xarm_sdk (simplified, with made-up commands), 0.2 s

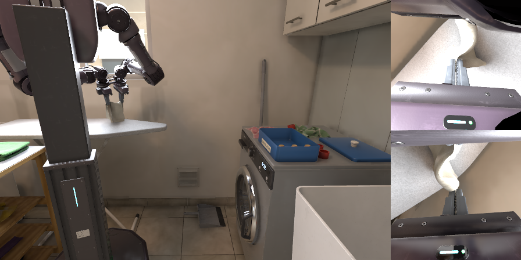R 539 -212 174, 39 5 -92, 82 44 38, 2. L 501 -127 173, 39 -8 -92, -86 -40 -33, 2. Base. Camera -958 -191 407, 89 -33 -30, -35 -94 0
right.set_servo_cartesian([538.7, -212.2, 174.2, 157.7, 7.4, 115.0])
right.set_gripper_position(13)
left.set_servo_cartesian([500.8, -126.5, 173.3, -160.2, -13.1, -69.7])
left.set_gripper_position(17)
base.move(0.0, 0.0, 0.0)

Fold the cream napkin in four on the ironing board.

right.set_servo_cartesian([537.1, -241.2, 180.8, 154.2, 4.2, 103.2])
right.set_gripper_position(0)
left.set_servo_cartesian([520.6, -145.3, 181.1, -155.8, -10.6, -81.6])
left.set_gripper_position(41)
base.move(0.2, 0.1, 0.0)
